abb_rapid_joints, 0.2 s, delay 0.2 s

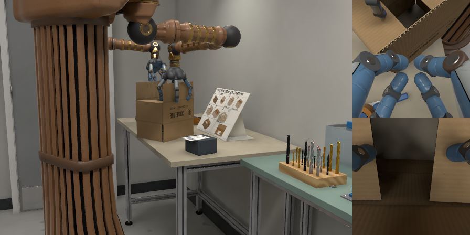R joints 28 88 -97 114 85 -84 128, 569 -7 233, 0 1 -100, 74 -67 0, 133, tips 0 -76 179, 76 0 179, -1 76 178, -76 0 179. L joints 48 88 -95 82 129 -90 38, 662 213 311, -41 -50 -76, -89 3 46, 20, tips 0 20 179, 19 0 178, 0 -20 179, -20 0 179. Torso joints 465. Base. Camera -1072 -1421 467, 75 64 -16, 65 -76 0
T_ROB_R: MoveAbsJ [28.4,88.2,-97.3,114.2,84.9,-83.6,128.4], vmax, fine, tool0;
T_ROB_R: g_MoveTo 132.5;
T_ROB_R: Set_thumb [0.0,-76.3,178.6];
T_ROB_R: Set_index [76.2,0.1,178.6];
T_ROB_R: Set_middle [-0.6,75.8,178.2];
T_ROB_R: Set_ring [-75.5,-0.1,179.1];
T_ROB_L: MoveAbsJ [48.4,88.5,-94.8,82.4,128.9,-89.5,37.8], vmax, fine, tool0;
T_ROB_L: g_MoveTo 20.2;
T_ROB_L: Set_thumb [0.0,19.5,178.9];
T_ROB_L: Set_index [19.3,0.1,178.4];
T_ROB_L: Set_middle [0.2,-20.3,179.4];
T_ROB_L: Set_ring [-20.3,-0.3,178.9];
Set_torso [465.3];
Set_base [0.0,0.0,0.0];

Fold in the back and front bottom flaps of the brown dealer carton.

T_ROB_R: MoveAbsJ [28.2,88.4,-97.4,114.3,85.0,-84.0,128.7], vmax, fine, tool0;
T_ROB_R: g_MoveTo 123.5;
T_ROB_R: Set_thumb [0.0,-71.5,178.6];
T_ROB_R: Set_index [71.2,0.0,178.6];
T_ROB_R: Set_middle [-0.4,70.0,178.4];
T_ROB_R: Set_ring [-70.5,-0.1,178.1];
T_ROB_L: MoveAbsJ [48.2,88.2,-94.6,83.7,128.7,-88.7,39.1], vmax, fine, tool0;
T_ROB_L: g_MoveTo 20.3;
T_ROB_L: Set_thumb [0.0,19.3,178.2];
T_ROB_L: Set_index [19.5,0.1,178.4];
T_ROB_L: Set_middle [0.3,-20.2,179.4];
T_ROB_L: Set_ring [-19.9,-0.3,178.7];
